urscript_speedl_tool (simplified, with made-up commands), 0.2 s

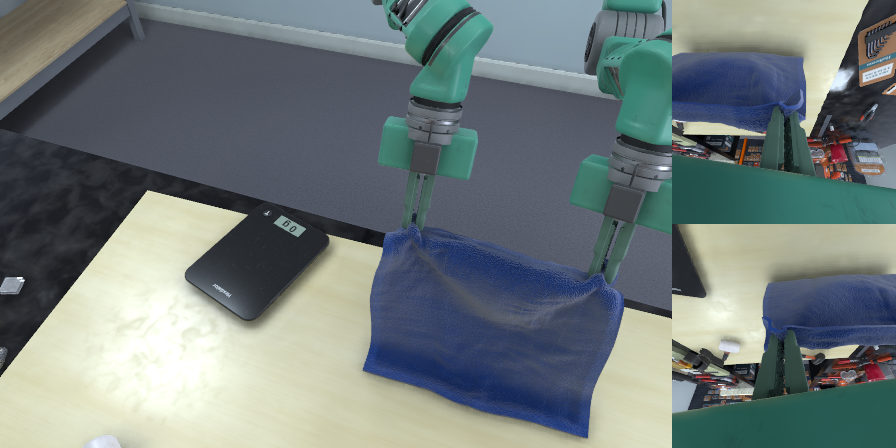R 60 569 491, -18 89 -41, 97 9 -23, 5. L 272 569 399, -19 89 -41, 82 -9 -57, 4. Base. Camera 993, -5 74 67, 100 7 0

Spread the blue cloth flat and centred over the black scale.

right: speedl(in_tool([-0.038, -0.104, -0.054, 0.07, -0.06, 0.04]), a=5)
right: rq_move(239)
left: speedl(in_tool([-0.089, -0.079, -0.045, 0.01, -0.05, 0.05]), a=5)
left: rq_move(255)
set_base([0.000, 0.000, 0.00])
